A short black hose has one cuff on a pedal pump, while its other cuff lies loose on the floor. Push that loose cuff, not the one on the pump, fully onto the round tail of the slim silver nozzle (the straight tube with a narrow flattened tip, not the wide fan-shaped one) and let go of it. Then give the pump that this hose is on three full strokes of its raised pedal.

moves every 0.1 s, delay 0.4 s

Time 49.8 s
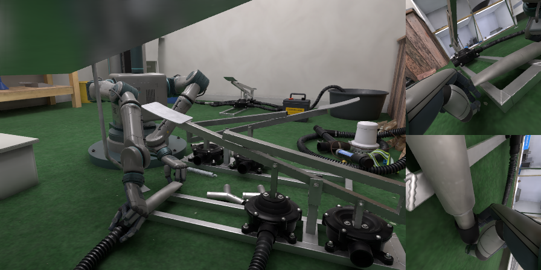C515 R446617417446571455580527447031t506520623i526563623m507569628r492529566l483531558e422531519 L473616489509592463420529553009t514468621i526444621m506444624r492471566l483469558e494522565

Ri500501500m500501500 L525456514507500500500t501500500m500498499
Rt499502500i500499500m500498501 L525458513507500500500i498500500l500499502
L524458513506500500500l500500501
L523461513505500500500t500499500
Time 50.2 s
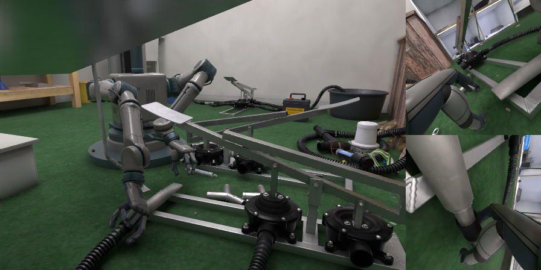C515 R446616418446572456580527447067t516506622i524588623m506589622r491531577l483531566e422531518 L481601496509594468421526555062t514492622i526414623m506415623r492469578l483468567e502510573

L517470510504500500500i500501500l500500501
L510482506503499500500t500499500
L505492503
L502498500501500500500
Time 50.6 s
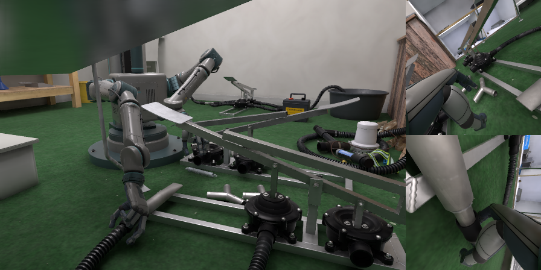C515 R446617418447572456580527447065t515508622i524588623m506588623r491532578l482533570e421531518 L492582503509597477421521557062t515491622i524414623m506415623r491469579l482468570e510497587

hold
hold
R500492500
R501482501
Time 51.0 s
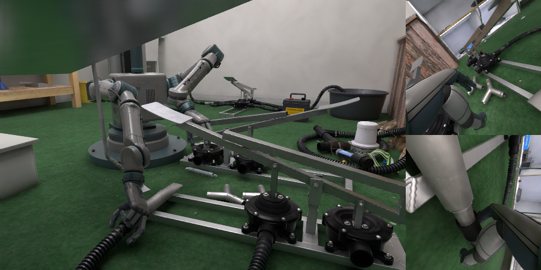C515 R446617418447572456580527447065t515508622i524588623m506588623r491532578l482533570e421531518 L496576505509598480421519558060t515490622i524415623m506415623r491469579l482468570e512492595

R500468507501500500500
R496461514502500499500
R490459524502500498500
R485466534503501498500t500504500i500497500m500494500
